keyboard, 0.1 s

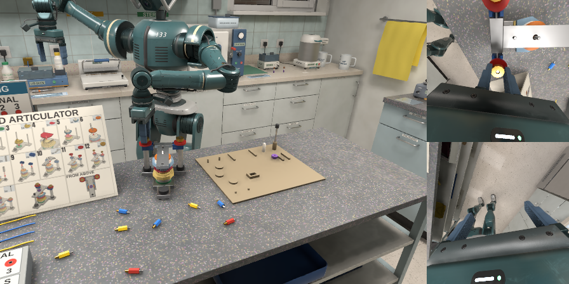R -649 259 1293, 0 100 0, -92 0 40, 110. L -221 451 975, 0 100 1, -12 1 -99, 25. Base. Camera 600, 1 43 90, 100 -3 0

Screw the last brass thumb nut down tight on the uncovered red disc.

L> e10 x4
